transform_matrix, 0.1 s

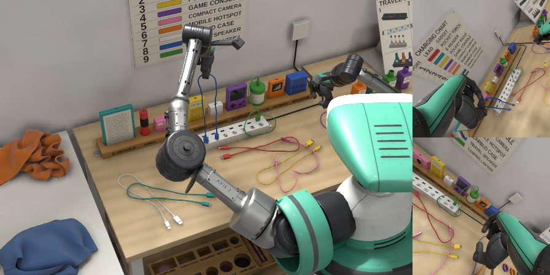R 565 -205 183, -1 0 -100, 100 -1 -1, 13, tips 17 28 107, 17 67 108, 6 44 74, -10 40 66, -22 40 59. L 609 166 369, 0 0 -100, -87 50 0, 0, tips 17 -39 107, 19 -52 108, 6 -45 63, -10 -43 56, -22 -42 51. Base. Camera -583 713 1324, 67 -31 -67, -41 -91 1
right matrix: 0.011 1.000 -0.006 0.565 1.000 -0.011 0.005 -0.205 0.005 -0.006 -1.000 0.183; gripper: 0.013; thumb: 0.017 0.028 0.107; index: 0.017 0.067 0.108; middle: 0.006 0.044 0.074; ring: -0.010 0.040 0.066; little: -0.022 0.040 0.059
left matrix: -0.500 -0.866 0.002 0.609 -0.866 0.500 0.004 0.166 -0.004 0.000 -1.000 0.369; gripper: 0.000; thumb: 0.017 -0.039 0.107; index: 0.019 -0.052 0.108; middle: 0.006 -0.045 0.063; ring: -0.010 -0.043 0.056; little: -0.022 -0.042 0.051
base: 0.000 0.000 0.000

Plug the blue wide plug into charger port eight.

right matrix: 0.011 1.000 -0.005 0.564 1.000 -0.011 0.001 -0.203 0.001 -0.005 -1.000 0.184; thumb: 0.017 0.027 0.107; ring: -0.010 0.040 0.065
left matrix: -0.500 -0.866 0.004 0.608 -0.866 0.500 -0.001 0.169 -0.001 -0.004 -1.000 0.369; thumb: 0.019 -0.053 0.098; index: 0.021 -0.040 0.100; middle: 0.006 -0.044 0.063; ring: -0.011 -0.044 0.055
base: 0.006 -0.019 0.002
